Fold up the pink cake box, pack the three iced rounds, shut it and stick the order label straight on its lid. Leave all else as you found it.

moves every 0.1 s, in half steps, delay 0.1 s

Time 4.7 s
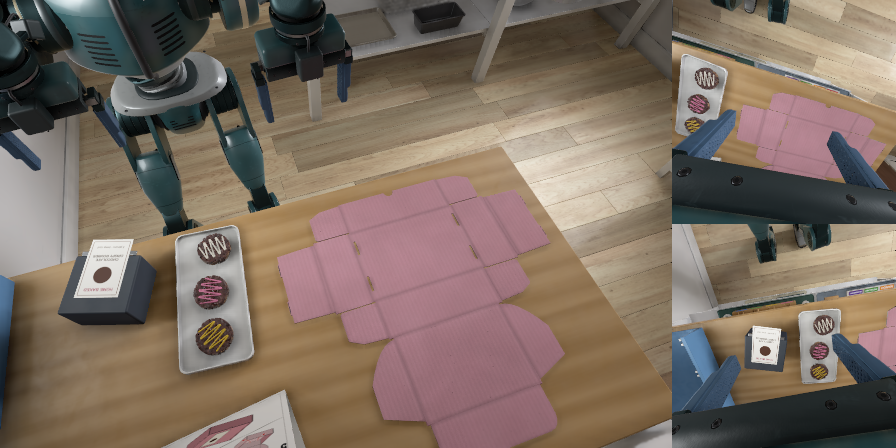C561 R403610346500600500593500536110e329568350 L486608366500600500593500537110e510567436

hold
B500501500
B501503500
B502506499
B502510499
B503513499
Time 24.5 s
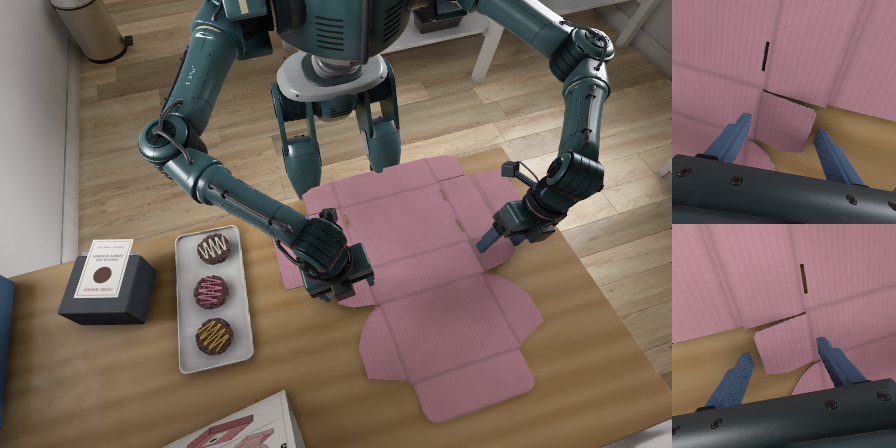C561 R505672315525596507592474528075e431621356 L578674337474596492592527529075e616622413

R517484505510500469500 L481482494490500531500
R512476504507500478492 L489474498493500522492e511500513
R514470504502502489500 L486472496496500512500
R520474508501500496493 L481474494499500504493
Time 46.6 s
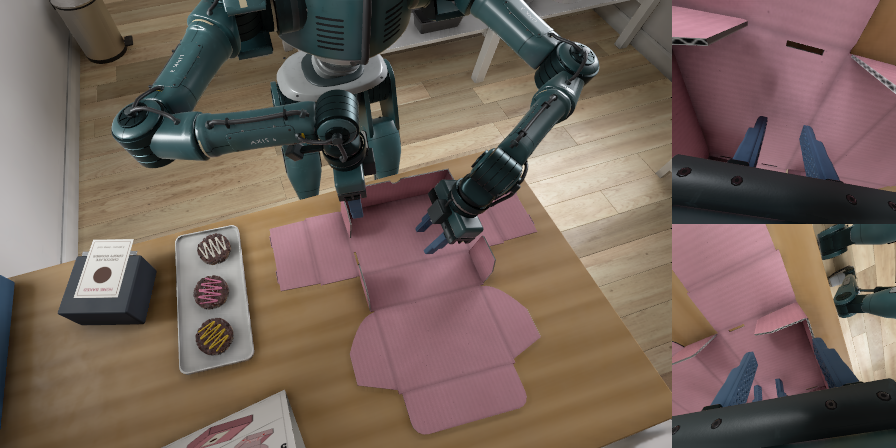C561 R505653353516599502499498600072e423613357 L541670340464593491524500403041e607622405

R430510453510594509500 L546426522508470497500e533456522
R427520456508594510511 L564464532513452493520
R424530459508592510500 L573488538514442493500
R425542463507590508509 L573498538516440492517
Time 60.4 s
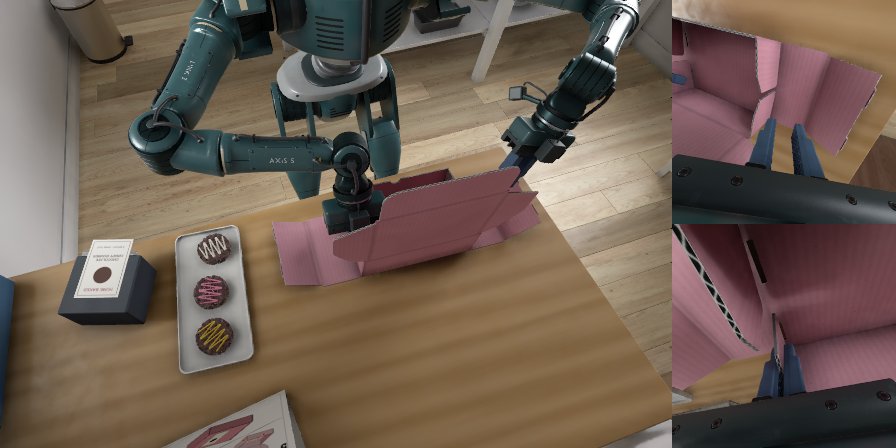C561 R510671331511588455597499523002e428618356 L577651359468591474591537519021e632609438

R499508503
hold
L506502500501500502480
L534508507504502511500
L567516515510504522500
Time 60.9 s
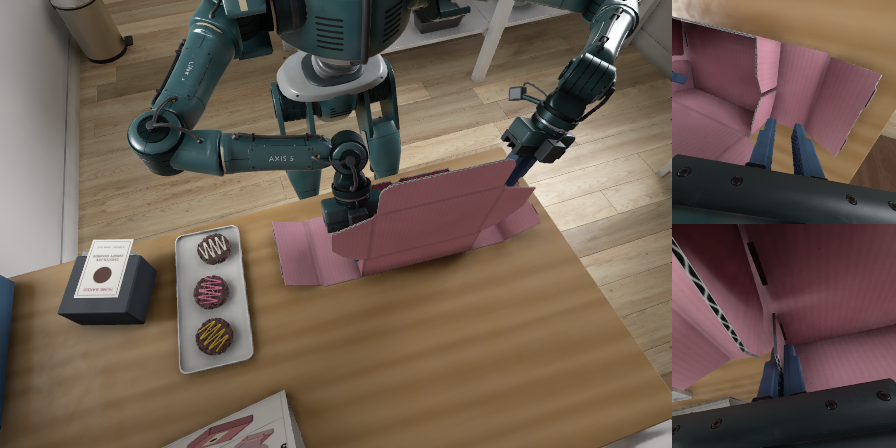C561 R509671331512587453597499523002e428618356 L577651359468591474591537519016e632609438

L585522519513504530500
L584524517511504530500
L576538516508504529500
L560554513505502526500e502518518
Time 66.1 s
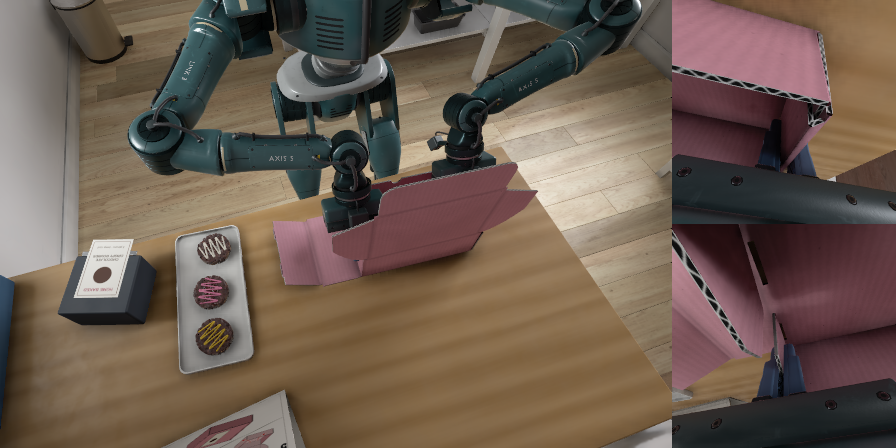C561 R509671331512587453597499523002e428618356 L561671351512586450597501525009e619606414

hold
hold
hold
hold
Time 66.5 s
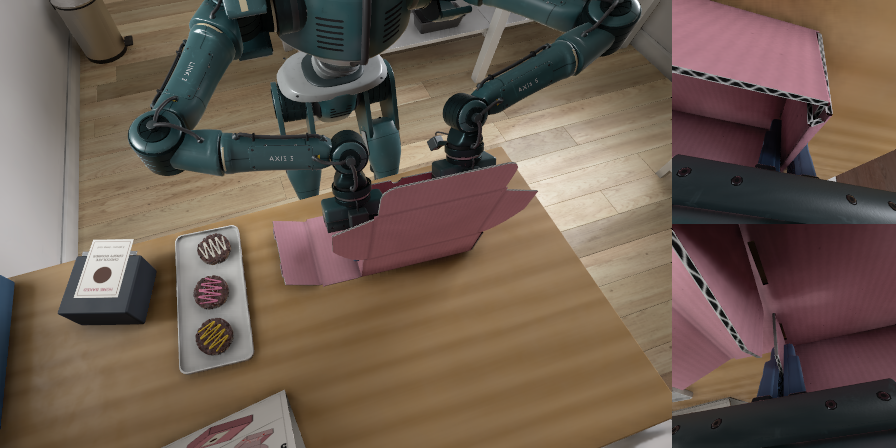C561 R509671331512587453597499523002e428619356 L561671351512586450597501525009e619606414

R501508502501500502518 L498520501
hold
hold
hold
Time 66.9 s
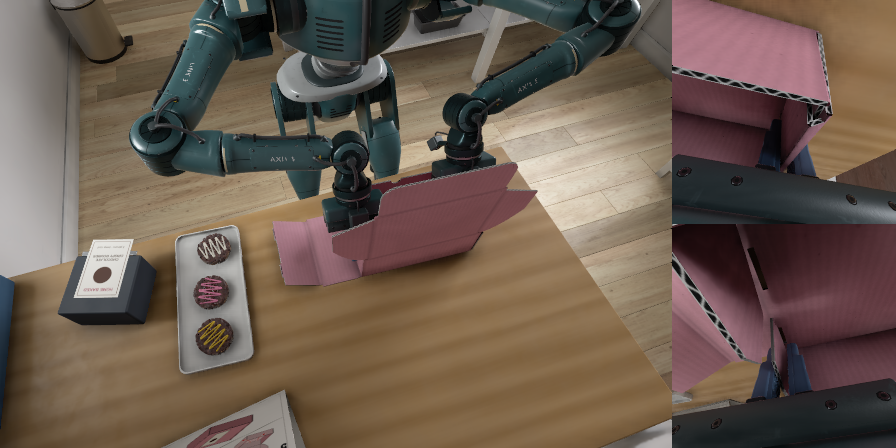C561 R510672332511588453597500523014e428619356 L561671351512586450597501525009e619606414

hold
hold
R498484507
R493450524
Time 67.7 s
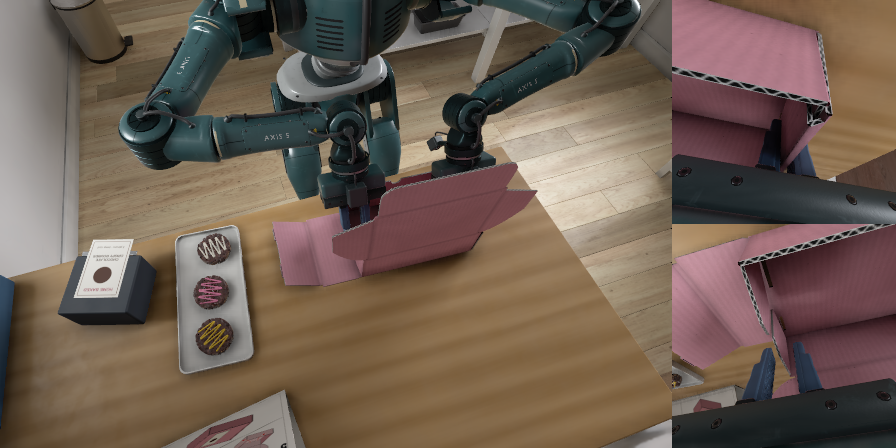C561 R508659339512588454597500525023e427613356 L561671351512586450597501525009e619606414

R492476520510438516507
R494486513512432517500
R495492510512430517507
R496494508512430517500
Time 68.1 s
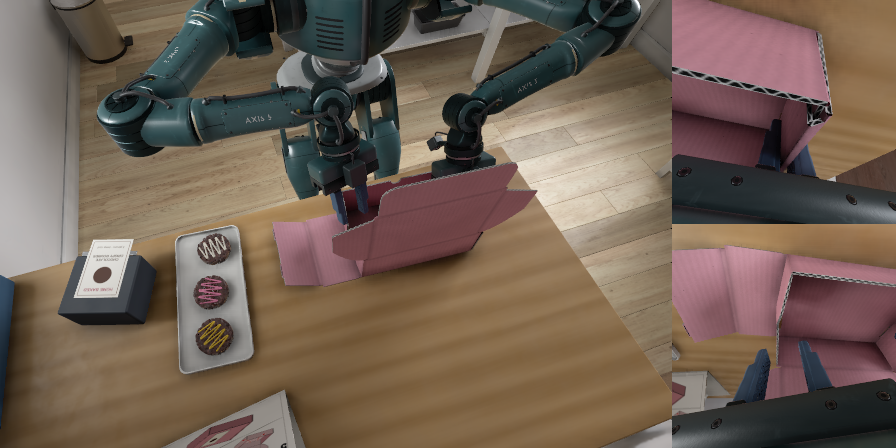C561 R506652344519592465579506561035e421608358 L561671351512586450597501525009e619606414

R496496508510430516506
R498498505510430516500
R498502501510430518507e509490497
R501504497510430518500
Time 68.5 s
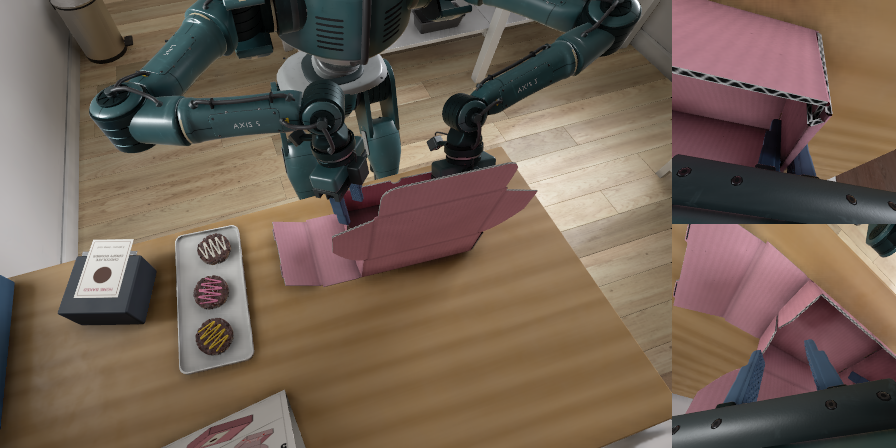C561 R505650346521596483538508592049e419607359 L561671351512586450597501525009e619606414

R502512489510430518512
R505522479512430517500
R507530478508446512500
R504536488504472505500
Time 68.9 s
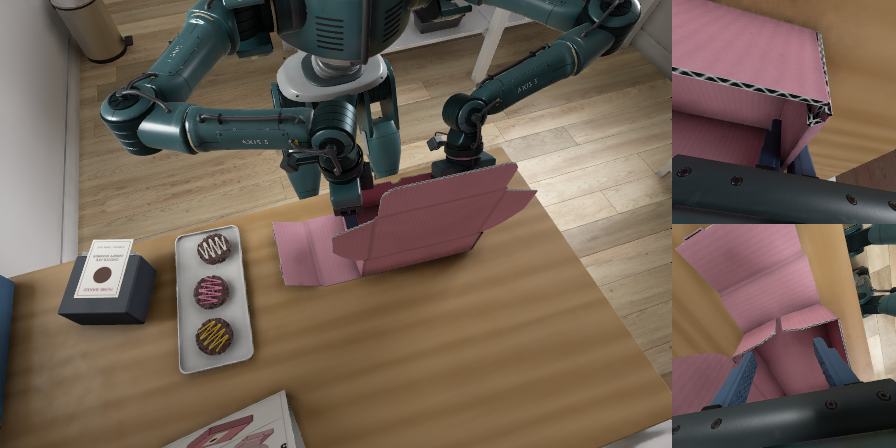C561 R506652344513599500487502599068e425607357 L561671351512586450597501525009e619606414

R501536496
R499534498
R499526498
hold
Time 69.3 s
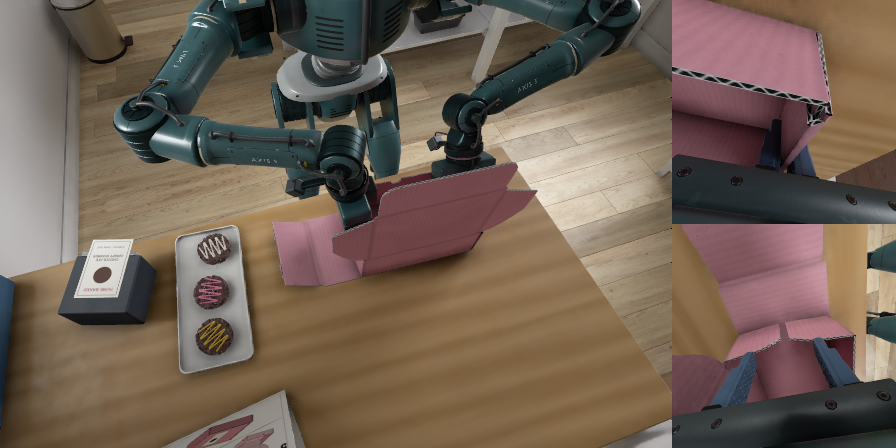C561 R506659342511599503475500597068e427610356 L561671351512586450597501525009e619606414

hold
R499514496499500503497 L499524503504500501507
R501516496 L501530502
R501518491498500501497 L501534502
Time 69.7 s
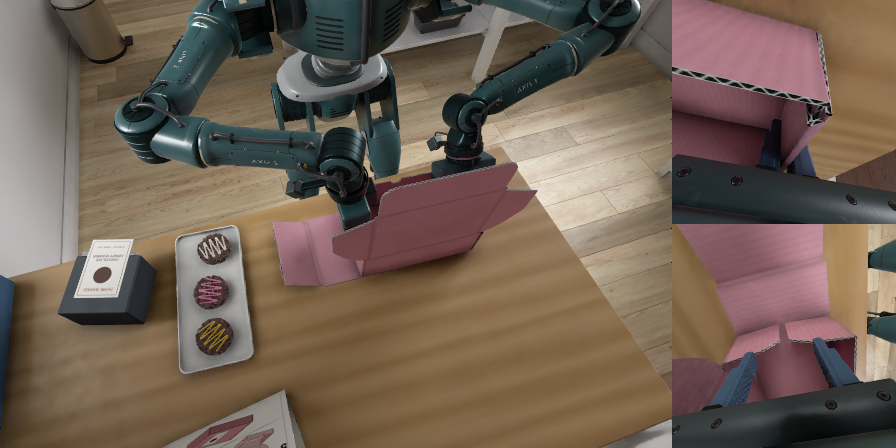C561 R506659343510599504475499597066e428610356 L561671351512586450597501525009e619606414

R501520491 L501538502
R500520489497502499497 L501546502
L501554502
R500520487496502499497 L501558502
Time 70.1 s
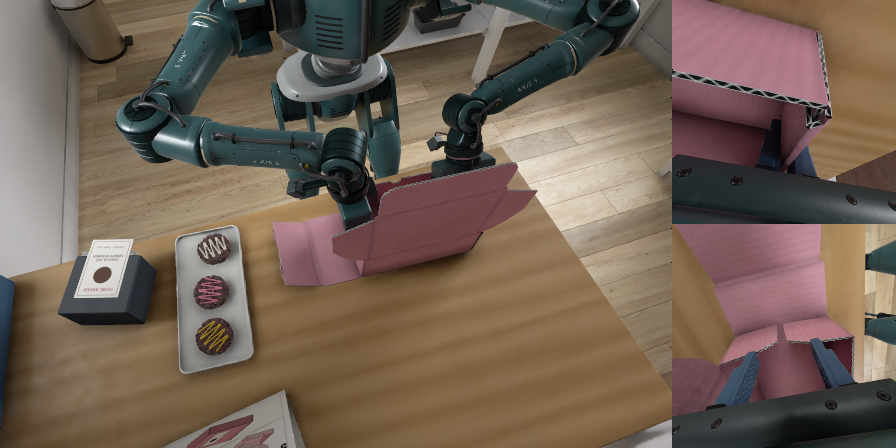C561 R506659343510599504475498597062e428610356 L561671351512585449597501525009e619607414

R500518494497500499497 L502544499504500501507
R500516494500500500500 L503542497
L503538497
hold
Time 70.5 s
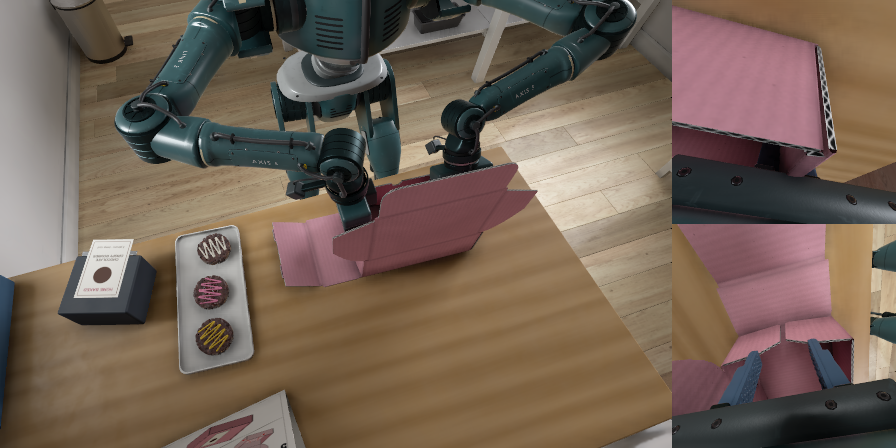C561 R507660342511599502475501597056e428611356 L561675352512587453597501526010e618608414

hold
R501496496 L502522495497500497490
R497476497503504501500 L502510495
R486454507503516497500e480476505 L502506495
R472448516506532494463e460474514
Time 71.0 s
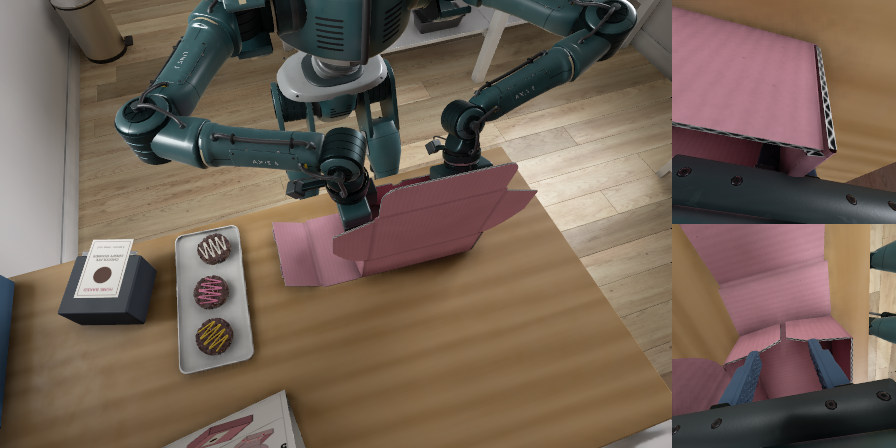C561 R506658342510599503476500597057e427610356 L561675352512588453597501526010e618608414

R469462509511552490500e451488517
R473484495515568488500e452498521
R474496488516576486500
R476498487516574486500
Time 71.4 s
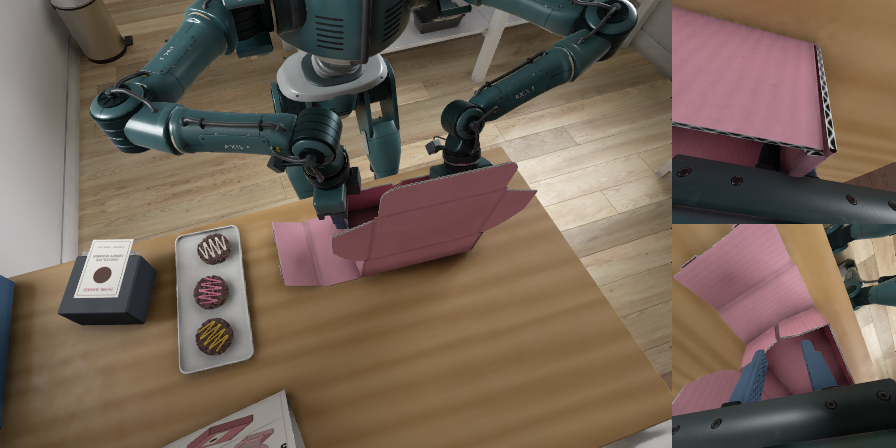C561 R500650343518598505511493599037e418607359 L561675351512587453597501525009e618608414

R478498486516574486500
R477500483514576486500
R477500483514576486500
R478500485516576486500
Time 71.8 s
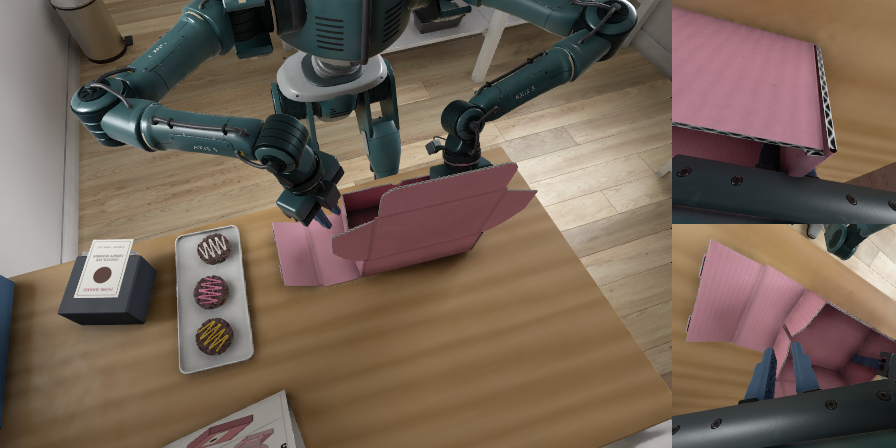C561 R496649340531595502559479578020e409608364 L561675351512587453597501525009e618608414

R478500485516574486500e463496526
R478500486514570486500 Le497498497
R487498492510544492500
R497500497503516497500
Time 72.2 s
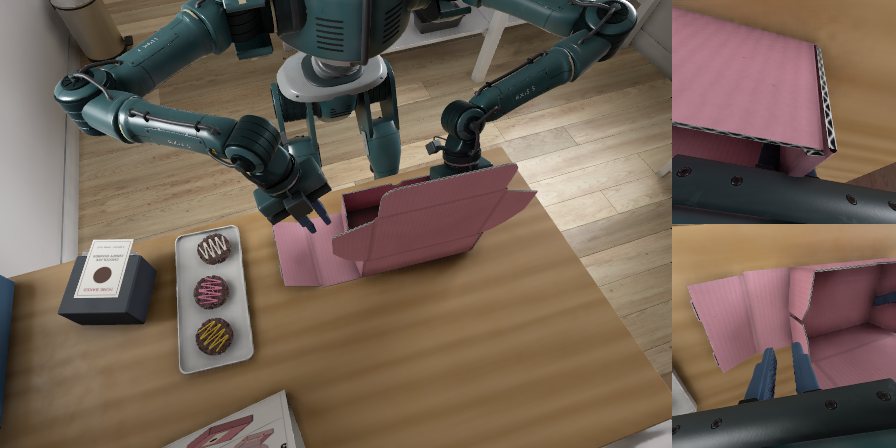C561 R491649337540592494587465533020e401608370 L561675351512587453597501525009e618608414

hold
R499502498500500500500
R493504498502500499480
R464512489510498492500
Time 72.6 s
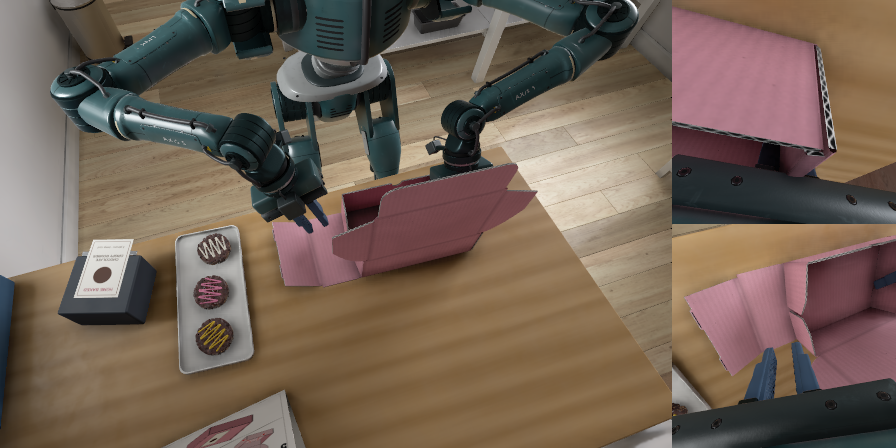C561 R490649337540591492589463526020e400608371 L561675351512587453597501525009e618607414

R434522481518494485500
R415528475523494481500
R415530477523494481500
R425542480521496480500
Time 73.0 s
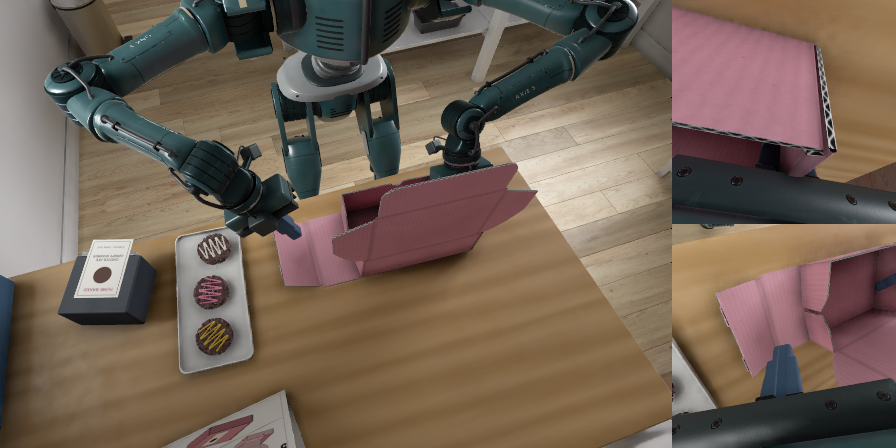C561 R479653334548587504585452524000e393611377 L561675351512587453597501525009e618607414

R437558484516496479500
R463576492511498483500
R489584500504500488500
R522562507502500493500
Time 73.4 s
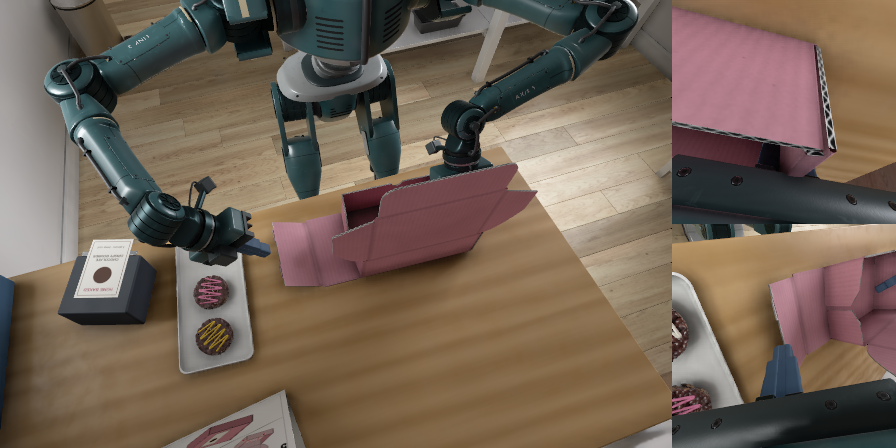C561 R466664330560578515576438519000e389615382 L561675351512587453597501525009e618607414

R542526511
R550488510501500496500
R546464509500500494510
R543450508501500491508
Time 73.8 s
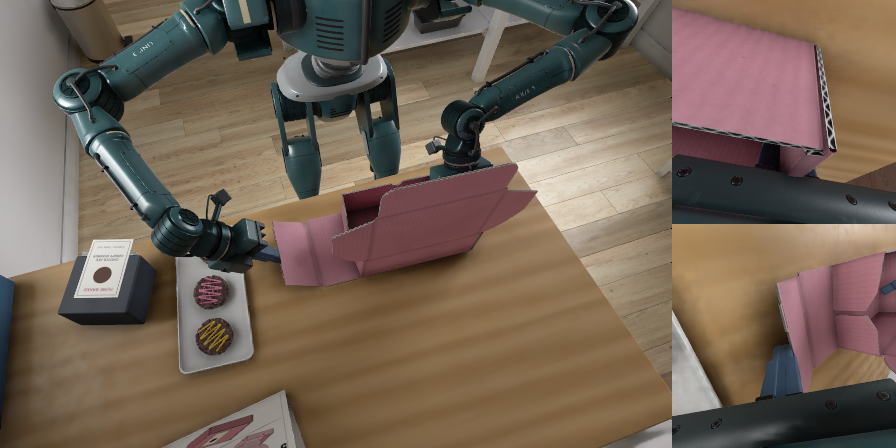C561 R473671332563576516573434519000e391618381 L561675351512588453597501525009e618607414

R541446509503500490514e506488492
R543452508504500492500e509490488
R548460511502500495521e512492485
R553472511
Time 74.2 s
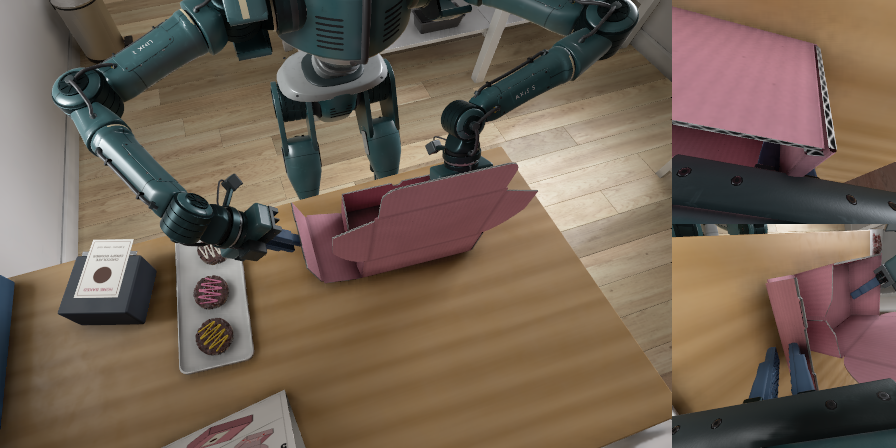C561 R481660334568572517569430518017e392616379 L561675351512587453597501526009e618607414

R551482512499500498518
R548492511
R546498511500500500524
R553506513499500504500
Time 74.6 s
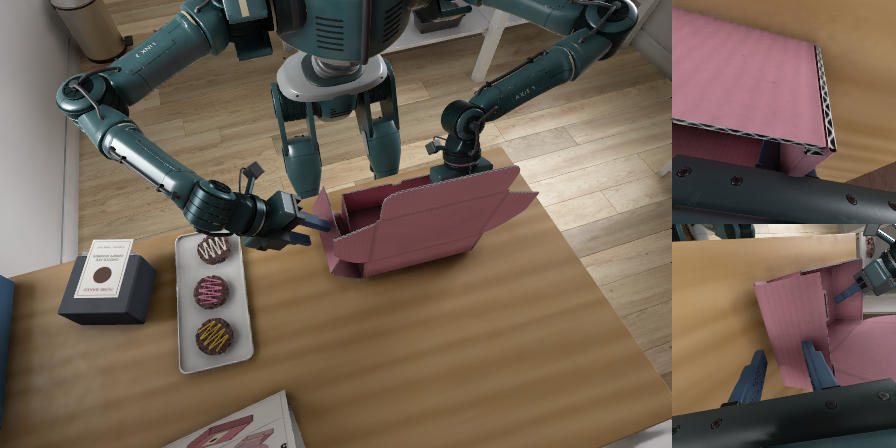C561 R491656337569571517568429518044e396616375 L561675351512588453597501526009e618607413

R558512514499500509500
R555510512496500514500
R546506509494500519503
R539504508495500521500e542482468
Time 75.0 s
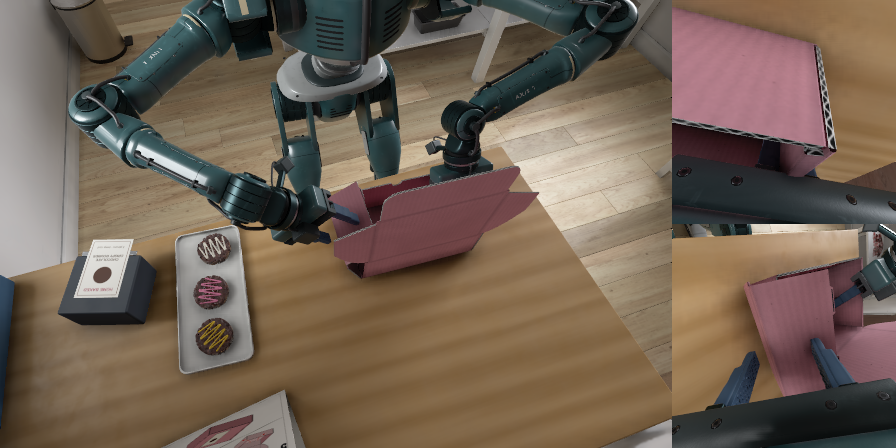C561 R503657340564575517572433518062e403617369 L561675351512588453597501526009e618607413

R536504506495500521507e542480470
R535506498488504519500e543476472
R531508491481508519500e535482479
R520512491479510518500e528484484
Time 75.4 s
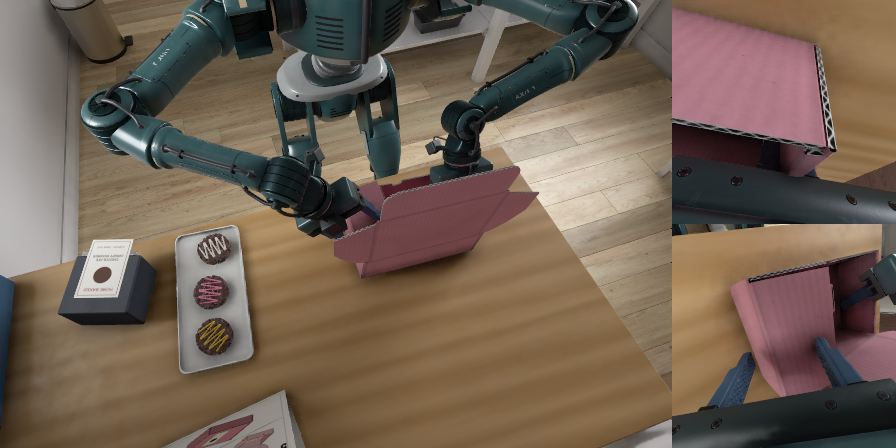C561 R511658341553584511582446521073e412612363 L561675351512588453597500526009e618607413

R508514493478508516495
R499518496479508514500
R497518497479508514492
R496524499478506516500
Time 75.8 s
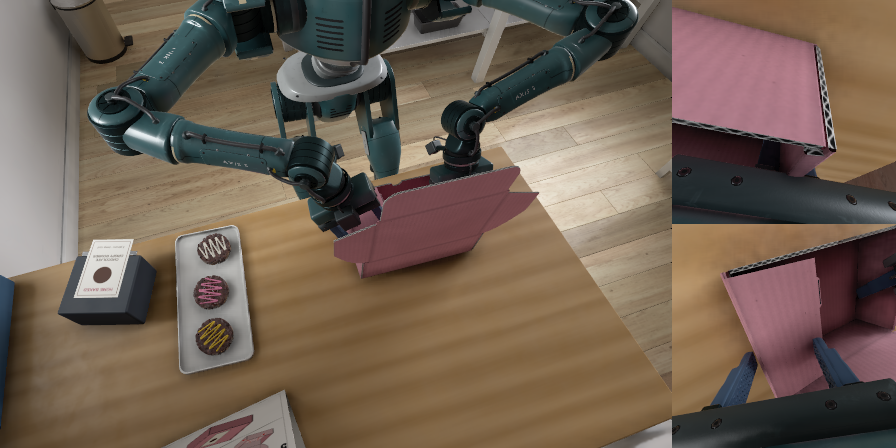C561 R513660340543590494588459523068e416610360 L561675351512588453597500526009e618608413

R496524499477506519493
R496520499476506517500
R496518499478504516490
R493518498480502516500
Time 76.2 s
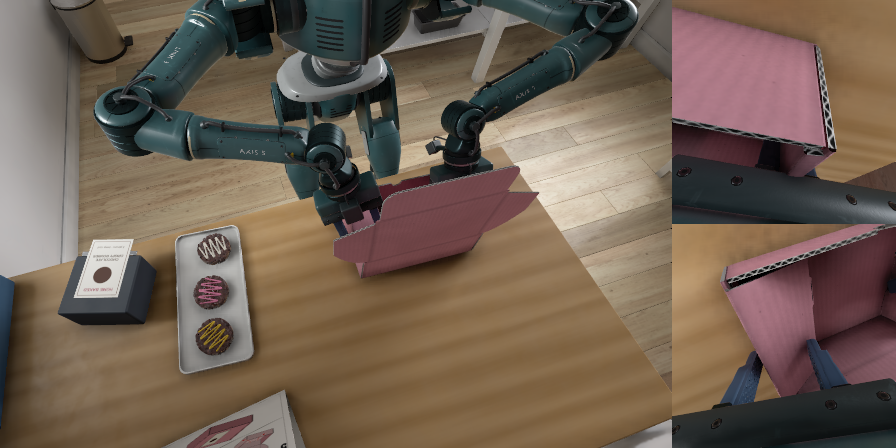C561 R512665340531592477594474524054e420608358 L561675351512588453597501526009e618608413

R493518498482502515490
R493516498483502512491
R494514500484502510490
R493514498486500509500
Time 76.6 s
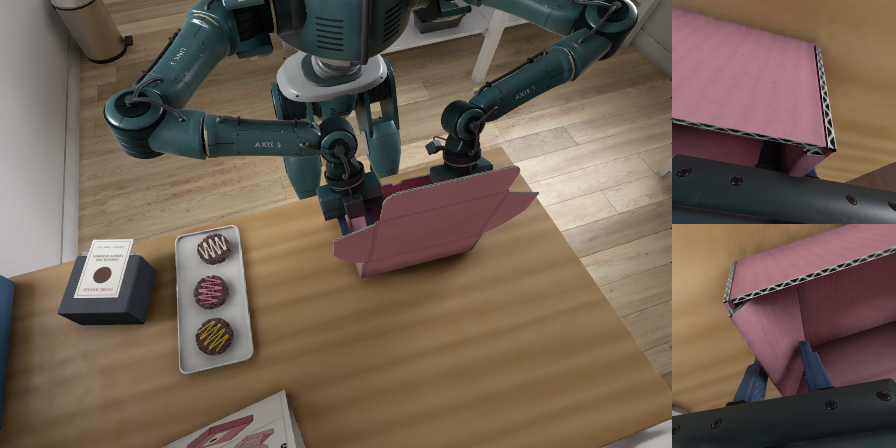C561 R510667339521590463596487525036e424608357 L561675351512588453597501526009e618608413

R496514499490500508490e513496495
R491518499492500507490
R492522501494500506490
R492526501496500508490
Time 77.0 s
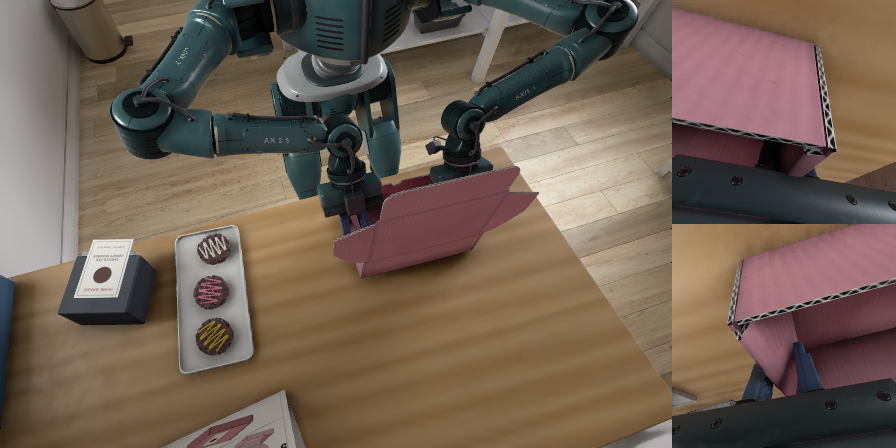C561 R509669339516587454597495525022e427607356 L561675351512588453597501526009e618607413

R494526500498500507491
R496522501501500504492
R499520503503500501494
R499518503503500503495
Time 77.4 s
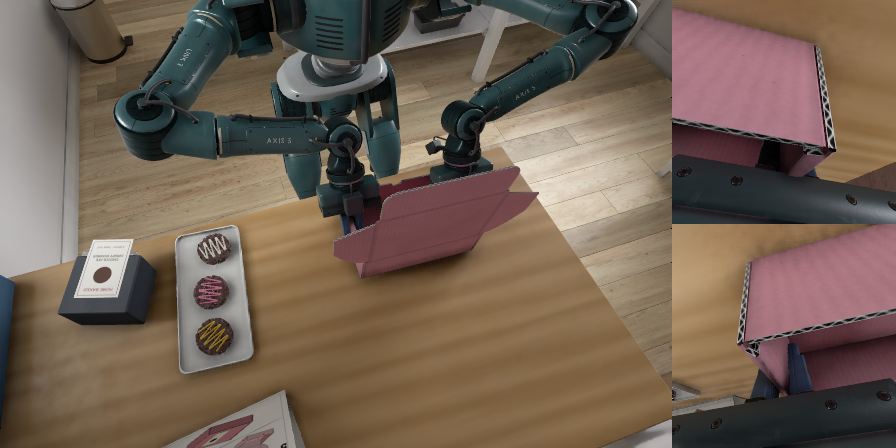C561 R507670338514586450597499525011e427608356 L561675351512588453597501526009e618607413

R499518503503500503495
R501518502503502503495
hold
hold
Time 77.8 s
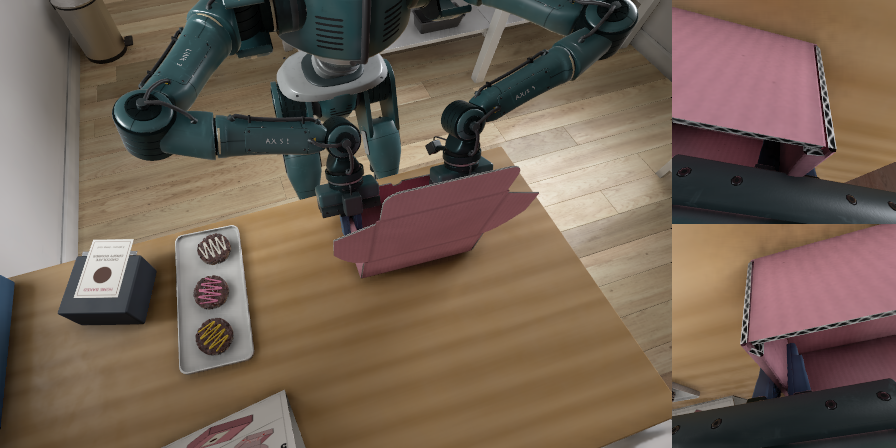C561 R507671338514586450597499525009e427608356 L561675351512588453597501526009e618607413

hold
hold
hold
R499526503503500503507 L503502497496500499507
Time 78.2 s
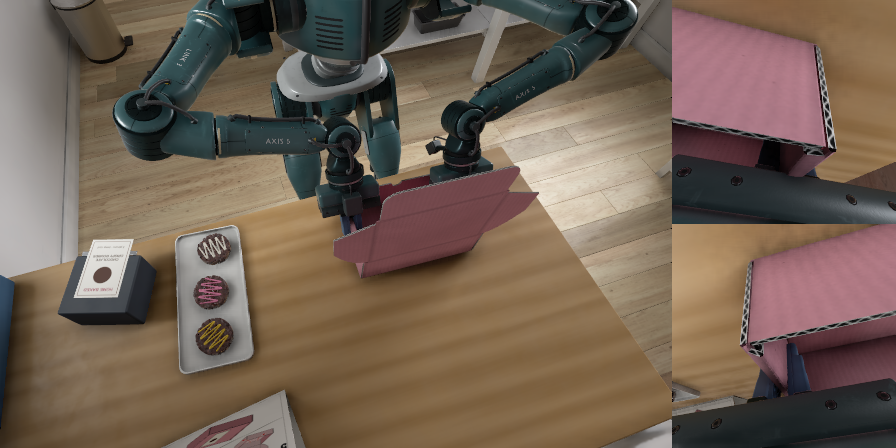C561 R507671338514586450597499525008e427608356 L561675351512588453597501526009e618607413

R499534503 L503500497
R499540503
R498538501 L501502497497500497500
R498540501 L501502497
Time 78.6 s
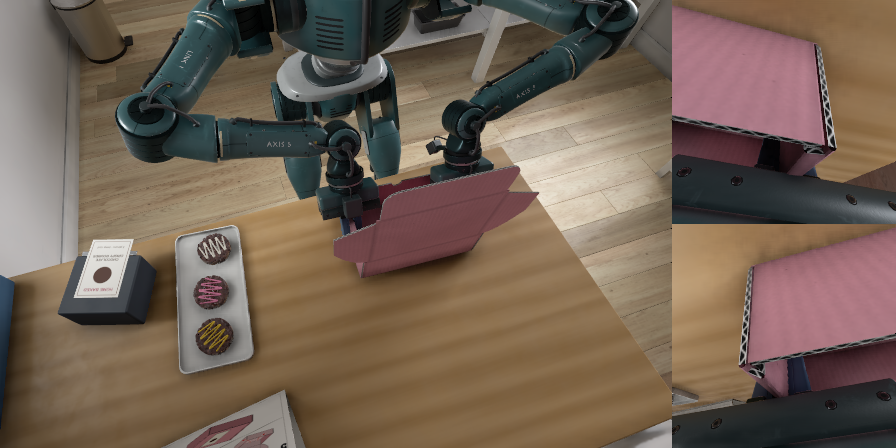C561 R507673339514586450597499525009e427609356 L561675351512587453597501526010e618607414

R498544501
R497542499501502502507
R497538499
R497536499496502501500
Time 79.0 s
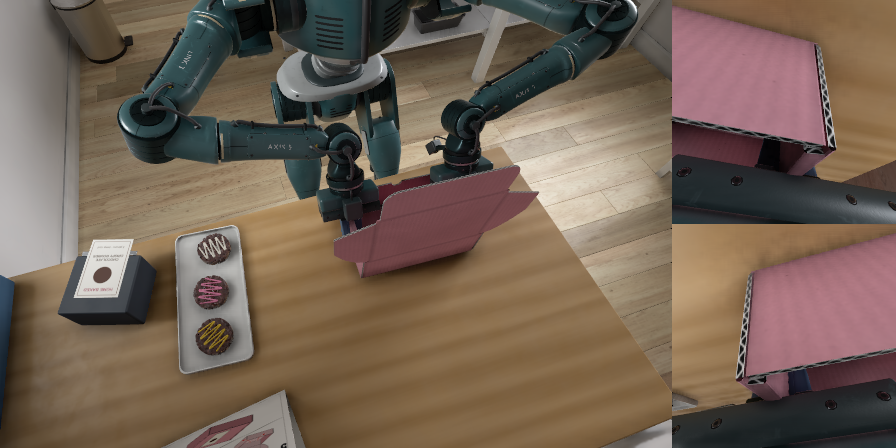C561 R507675339513587453597499526010e427610356 L561675351512587453597501526010e618607414

hold
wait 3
R497518497496502501540 L501502497497500499540
R497502497 L501500497
R497494499 L501496497
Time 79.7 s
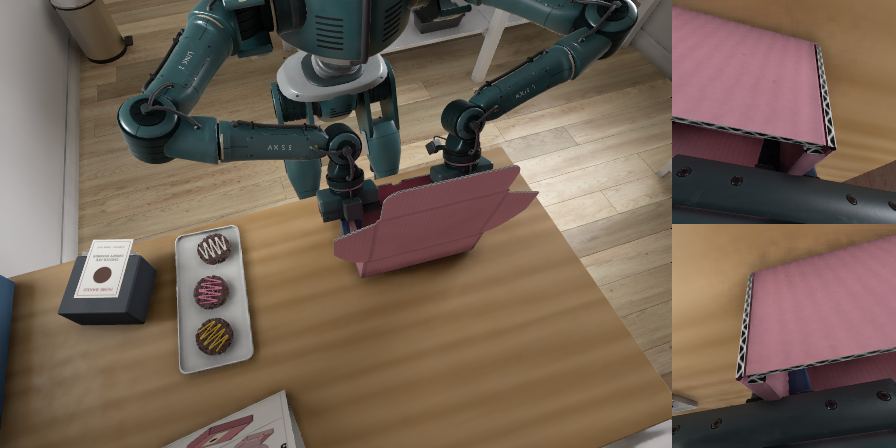C561 R507675339513588454597499525014e428610356 L561675351512587453597501526010e618607414

R499488503493500498540e500490500 L499490503
R498466518496500499538e497478499 L495468517
R494440530 L492442532
R491428539 L491428539
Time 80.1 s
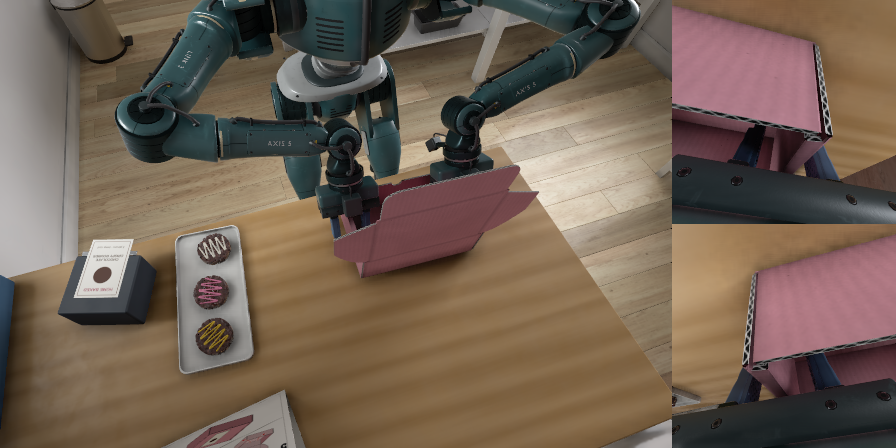C561 R507671340512587452597500525050e427608356 L561671353513587452597500526045e619606414

R487428536502500499500 L491426539500504500500
R472434510509500501500 L500418536498520501500
R453444481514500504520e447466525 L513412531498538501500
R434466458517502505500e431480533 L528420518497556503500
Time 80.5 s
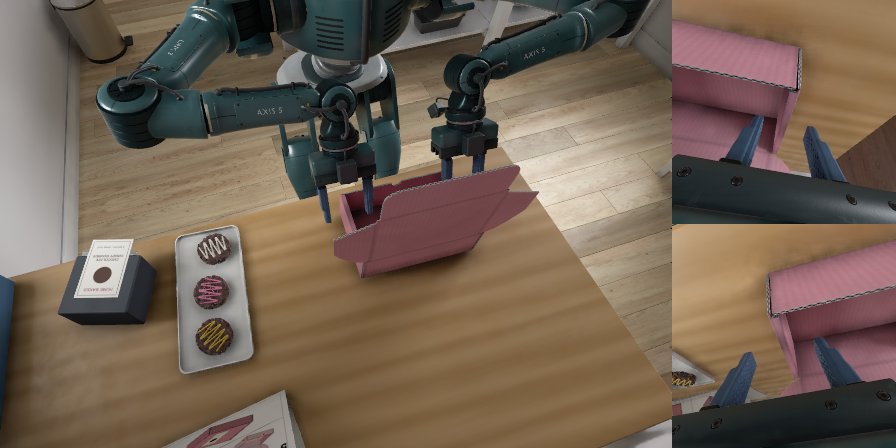C561 R503656347512588453597500525070e423601358 L560655361510586450598501520050e622598420

R421490445518500504500e427498539 L537434504498570505506
R413502446516500503500 L544440493497576503500
R409502458510500503500 L545440488495574504500
R406502468505500502500 L544444487495572504500
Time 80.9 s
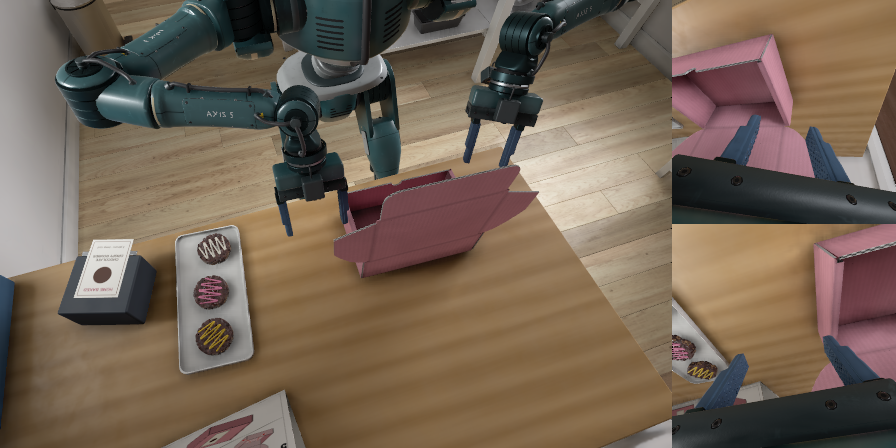C561 R487652337510593464597499525090e408599366 L567639363484585449596502474056e632596441

R403502466505500502500 L550446478494574502500
R402504463507502502500 L553446469494574502500e498516484
R407510448508502504500 L547462447494566502500e488522447
R416520424506500504500 L533490420497552503500e474518414
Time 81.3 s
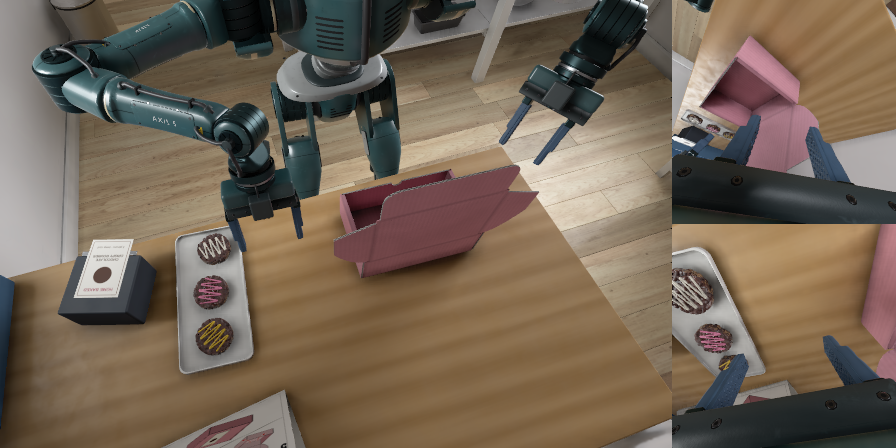C561 R467652329509595469597499525090e394602377 L578627358459582461570501429056e634599445

R428530404505500502500 L517506428498532501500e473514425
R436534397504500501500 L504506464e485504465
R440532396505500502500
R443532393
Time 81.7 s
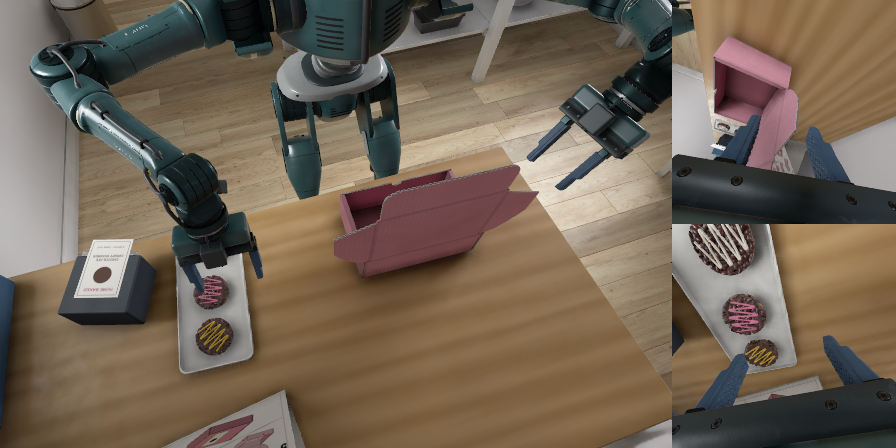C561 R452657310508596473597499525090e393604377 L582626346449581472549501413056e630602432

R458524417501500502500
R481514464e516496486
Re503494497
hold
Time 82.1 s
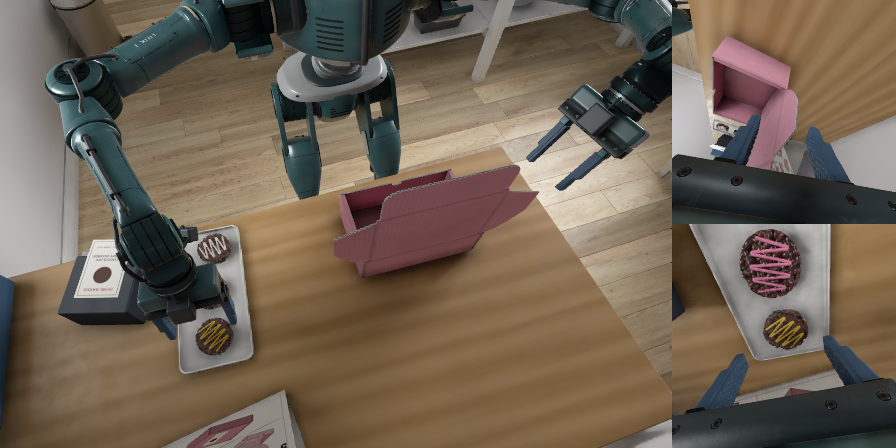C561 R443662294507597475597500525090e399605371 L582626346449581471550500413056e630602432

R502500499
hold
hold
hold
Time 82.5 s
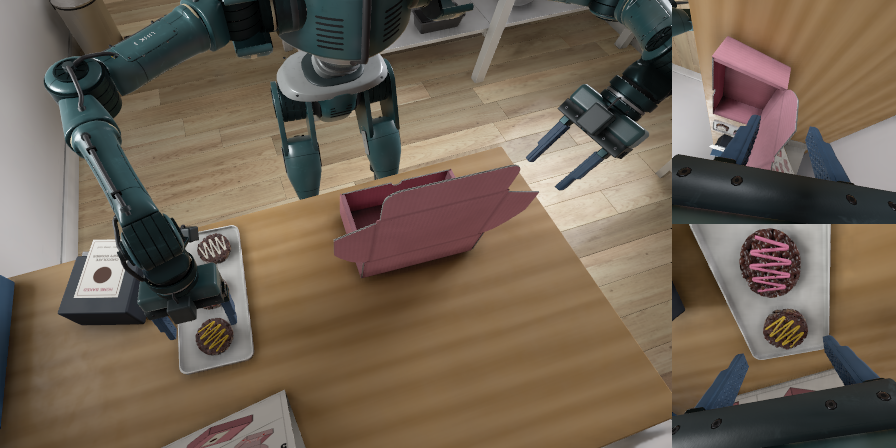C561 R443662294507596474597500525090e399605371 L582626346449581471550500413056e630601432

R502500499 L502498499
hold
hold
R500504500
R503522497
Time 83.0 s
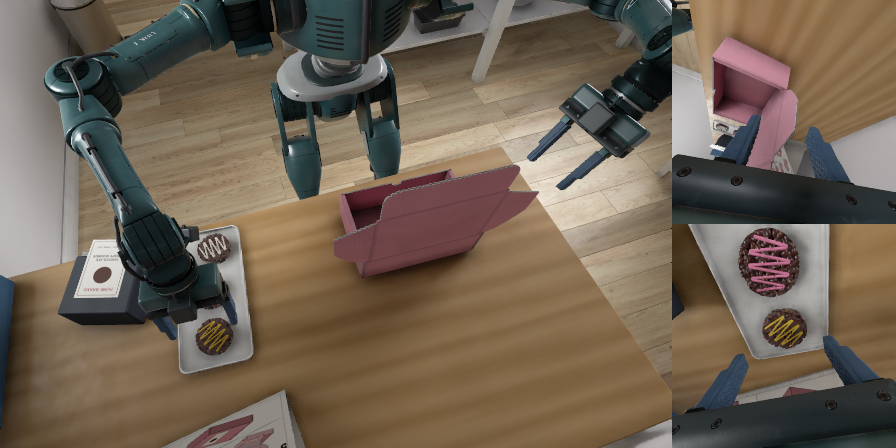C561 R443662294507596474597500525090e399605371 L583625346449581471550500413056e630601432

R504542494
R506552494
R506552494500500500488
R502540495
